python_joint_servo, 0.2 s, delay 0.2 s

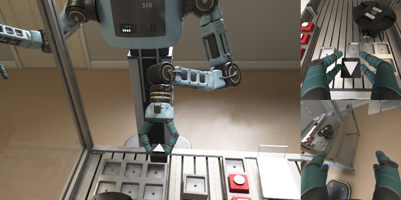R joints -27 43 64 110 96 -86 70, 381 -503 1040, 72 38 -58, 21 -92 -34, 112, tips 19 -66 131, 19 66 131, -19 66 131, -19 -66 131. L joints 26 21 -41 115 4 -88 136, 540 102 919, 69 0 -73, 0 -100 0, 38, tips 19 27 131, 19 -27 131, -19 -30 132, -19 31 132. Torso joints 697. Camera 1082 181 1501, -79 -13 -59, -12 99 -6
right.servo_j([-0.467, 0.746, 1.119, 1.914, 1.672, -1.502, 1.229])
right.gripper.move(0.112)
right.move_thumb(0.019, -0.066, 0.131)
right.move_index(0.019, 0.066, 0.131)
right.move_middle(-0.019, 0.066, 0.131)
right.move_ring(-0.019, -0.066, 0.131)
left.servo_j([0.461, 0.371, -0.723, 2.004, 0.069, -1.537, 2.369])
left.gripper.move(0.038)
left.move_thumb(0.019, 0.027, 0.131)
left.move_index(0.019, -0.027, 0.131)
left.move_middle(-0.019, -0.030, 0.132)
left.move_ring(-0.019, 0.031, 0.132)
torso.move(0.697)

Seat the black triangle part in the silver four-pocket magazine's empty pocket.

right.servo_j([-0.467, 0.747, 1.118, 1.913, 1.671, -1.501, 1.228])
left.servo_j([0.270, 0.693, -0.459, 2.156, 0.305, -1.391, 2.286])
left.move_middle(-0.019, -0.014, 0.128)
left.move_ring(-0.019, 0.014, 0.128)
